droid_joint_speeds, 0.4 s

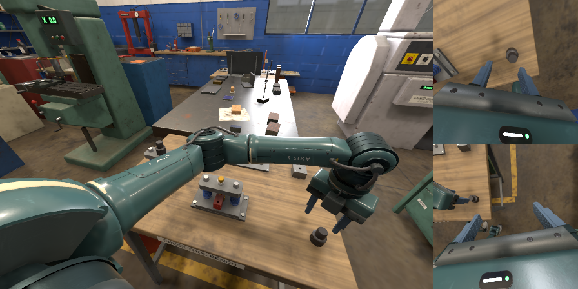R joints 73 72 -47 125 -91 93 28, 418 -280 243, 40 16 -90, 38 -92 0, 110. L joints 78 1 -77 82 -105 100 59, 438 -70 104, 2 0 -100, -33 -94 -1, 56. Torso joints 405. Base. Camera 105 44 490, 71 41 -57, 50 -86 0

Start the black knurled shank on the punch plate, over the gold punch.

[0.00, 0.00, 0.00, 0.00, 0.00, 0.00, 0.00, 0.00, -0.06, -0.09, -0.05, -0.14, -0.04, -0.08, -0.04, 0.49, 0.000, 0.000, 0.000, 0.000]
